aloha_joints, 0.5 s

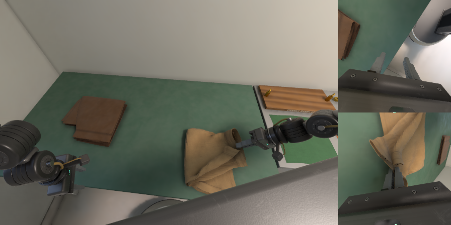R joints 70 86 -119 115 -18 11 -55, 322 -390 65, 22 61 -76, 20 74 64, 5. L joints 91 41 -123 142 -63 -30 90, 335 254 112, 10 -9 -99, -99 5 -11, 50. Torso joints 766. Base. Head -14 53. Camera 122 -18 693, 58 -15 -80, -25 -97 0
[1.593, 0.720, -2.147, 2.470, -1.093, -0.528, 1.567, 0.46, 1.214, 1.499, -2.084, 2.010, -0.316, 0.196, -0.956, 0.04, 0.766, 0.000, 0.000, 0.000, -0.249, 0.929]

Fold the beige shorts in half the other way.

[1.593, 0.720, -2.147, 2.470, -1.093, -0.528, 1.567, 0.46, 1.131, 1.466, -2.122, 1.898, -0.182, 0.296, -1.009, 0.01, 0.766, 0.000, 0.000, 0.000, -0.249, 0.929]
